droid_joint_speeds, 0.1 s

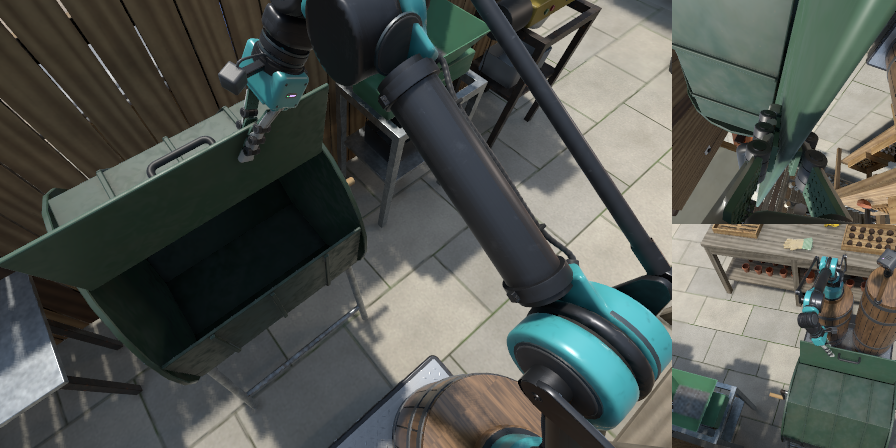R joints -90 31 65 30 81 84, 89 688 1270, -50 15 -85, 0 -98 -18, 7. Camera -14 295 1693, 28 39 -88, 79 -61 -2

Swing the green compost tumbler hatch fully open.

[0.00, 0.10, -0.10, -0.03, 0.06, -0.03, 0.65]
